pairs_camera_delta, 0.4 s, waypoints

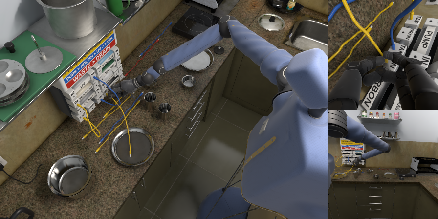R -318 -88 1705, -85 36 39, -49 -27 -83, 0, tips 0 -7 170, 15 8 173, -15 -26 119. Base. Camera 1502, 0 -55 -83

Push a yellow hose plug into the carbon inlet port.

position x=-5 y=+0 z=+2 rotation rx=+0.1 ry=+0.1 rz=+0.2 thumb thumb_x=+0 thumb_y=+4 thumb_z=-1 index index_x=+0 index_y=-14 index_z=-6 middle middle_x=+0 middle_y=+0 middle_z=+0 | base forward=+0 left=+0 turn_left=+0.0
